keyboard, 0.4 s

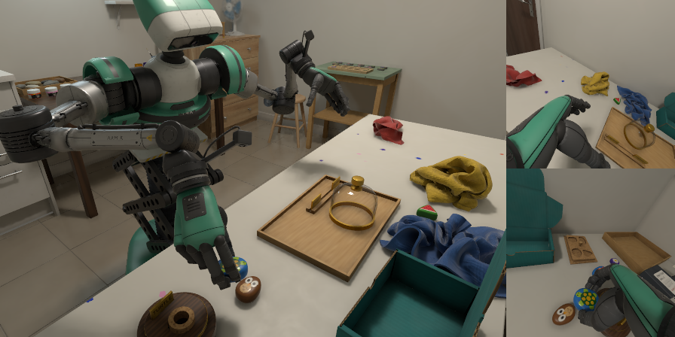R -37 374 375, 31 95 2, 10 -2 -99, 38, tips 15 18 125, 24 70 125, 6 71 125, -10 42 56, -22 42 51. L 222 263 904, -3 64 -77, -98 -18 -11, 96, tips 15 12 123, 21 -106 124, 4 -106 125, -13 -107 122, -28 -104 102. Base. Camera 469, 0 46 89, 100 0 0

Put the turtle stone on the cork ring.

R> a64 f13 s47 e11 l1 x15
